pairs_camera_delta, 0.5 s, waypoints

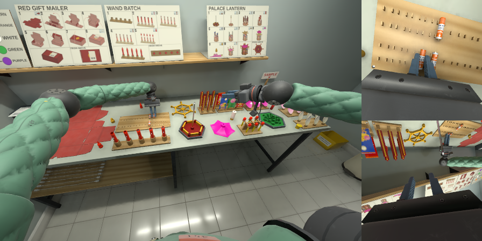R 237 -133 612, -57 -16 81, -78 42 -47, 36. L -207 -40 929, 6 95 30, -99 9 -10, 14. Base. Camera 613, 0 -75 -67

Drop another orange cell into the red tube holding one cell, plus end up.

R: position x=+0 y=+0 z=+0 | L: position x=-1 y=-10 z=-9 rotation rx=-0.3 ry=-0.4 rz=-0.4 grip=-13 | base forward=+0 left=+0 turn_left=+0.0
